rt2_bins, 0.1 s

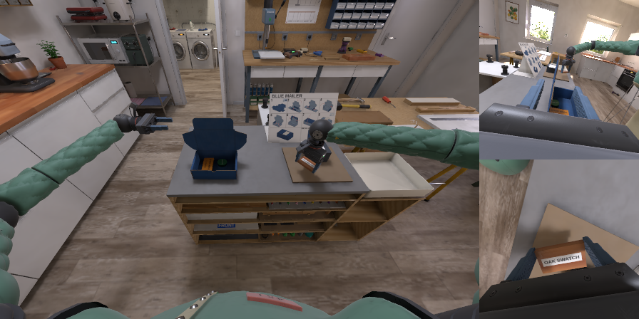R 681 -349 841, 0 0 -100, 80 60 0, 89. L 813 323 1007, -4 -100 0, -100 4 0, 56. Base. Camera 144 -2 1428, 70 -2 -71, -3 -100 0

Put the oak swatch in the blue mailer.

0 128 131 142 126 127 131 71 128 128 128 128 128 128 125 128 128 128
